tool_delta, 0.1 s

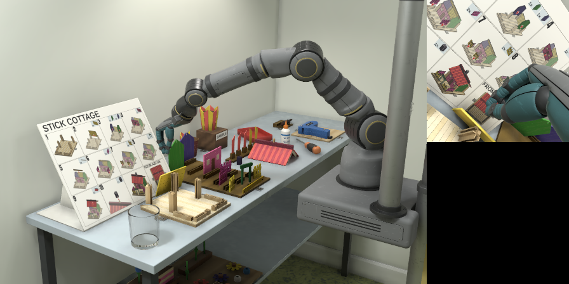R -138 505 1512, 0 100 0, -80 0 60, 0, tips 13 38 104, 18 46 105, 3 44 105. Base. Camera 653, 0 30 95, 100 0 0

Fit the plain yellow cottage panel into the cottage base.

R499500492499500500501t500501499i500499500m500501500 B500500500
